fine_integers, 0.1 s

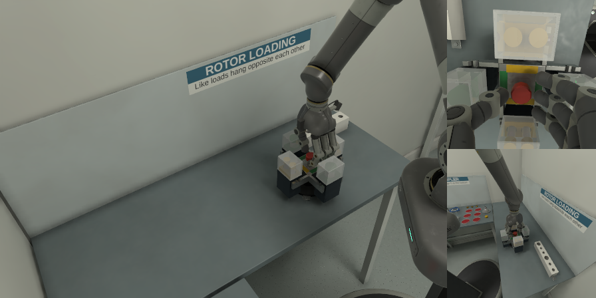R 347 -337 147, 0 0 -100, -66 75 0, 37, tips 0 -31 176, 30 29 178, 0 29 178, -30 29 178. Base. Camera 412 621 980, 17 -74 -65, -98 -17 -6
34652,-33686,14719,11075,-29390,-46,3696,0,-3122,17575,3034,2864,17774,0,2904,17830,-3034,2855,17800,0,0,0

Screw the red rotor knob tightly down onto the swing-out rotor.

34644,-33590,13768,11022,-29433,-35,2674,0,-2625,17575,3034,2452,17773,0,2309,17830,-3034,2356,17800,-1,0,1
